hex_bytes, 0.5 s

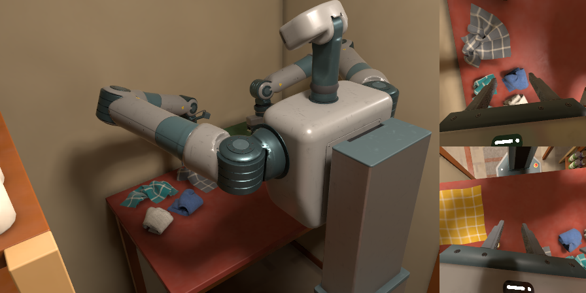R 127 789 1263, 6 98 -17, -95 0 -33, 50. L -165 818 1265, 0 100 0, 70 0 -72, 90. Base. Camera 980, -4 50 86, 100 7 0

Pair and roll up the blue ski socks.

8008008008008008009C86B191999D8917FB6626DC800800800
